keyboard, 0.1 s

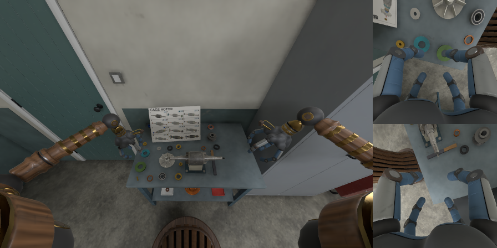R 396 609 382, -42 91 0, 84 39 38, 90, tips 0 -55 179, 55 0 179, 0 55 179, -54 0 179. L -356 745 465, 16 99 -2, 87 -15 -47, 79, tips 0 50 179, 50 0 179, 0 -50 179, -49 0 179. Base. Head 0 46. Camera 895, 0 72 69, 100 0 0

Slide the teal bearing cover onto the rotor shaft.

L> d3 f8 w7 e1 j1
